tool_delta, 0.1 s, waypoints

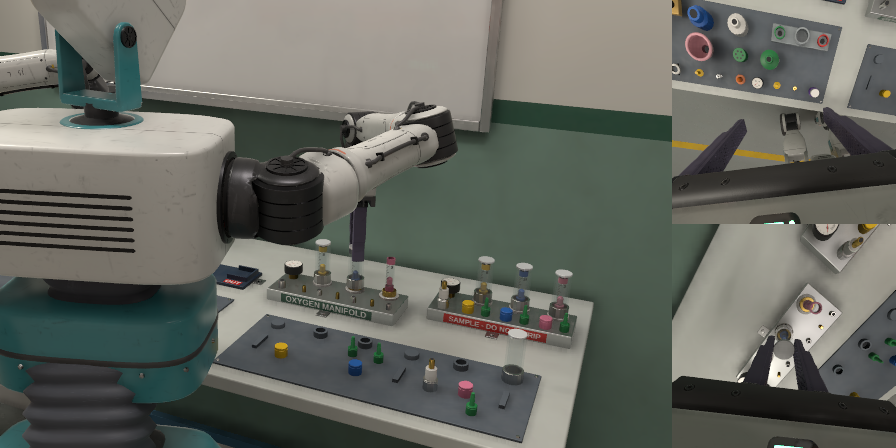R 58 563 1397, 0 100 0, 11 0 -99, 31. L -405 428 1228, 0 100 0, 100 0 -9, 128. Base. Camera 1435, 1 34 94, 100 -3 0

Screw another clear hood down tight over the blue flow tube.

R500500502500500577494 L500500500 B500500500
